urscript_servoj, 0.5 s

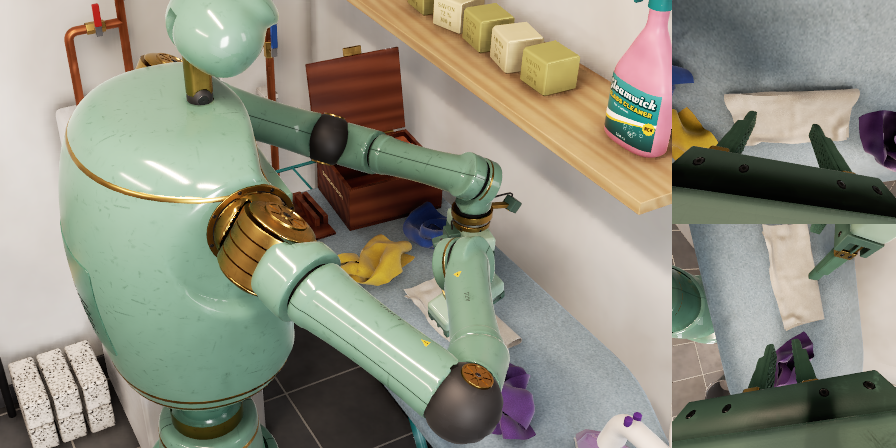R joints 62 67 -74 132 -138 76 -53, 386 -206 998, 28 30 -91, 94 10 33, 23. L joints 66 -3 -70 66 95 -118 92, 481 -48 950, 0 -1 -100, -17 -99 1, 74. Torso joints 403. Base. Camera -268 -1173 2016, 33 75 -58, 91 -41 -1
servoj([1.0745, 1.1608, -1.2994, 2.3091, -2.4169, 1.3221, -0.9303]) # right
rq_move(202) # right
servoj([1.1457, -0.0539, -1.2148, 1.1493, 1.6565, -2.0514, 1.6025]) # left
rq_move(84) # left
set_torso([0.403])
set_base([0.000, 0.000, 0.0000])

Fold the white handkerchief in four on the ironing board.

servoj([1.0742, 1.1610, -1.2991, 2.3090, -2.4160, 1.3211, -0.9305]) # right
servoj([1.1641, -0.1638, -1.1970, 0.8811, 1.5463, -1.9150, 1.6404]) # left
rq_move(72) # left
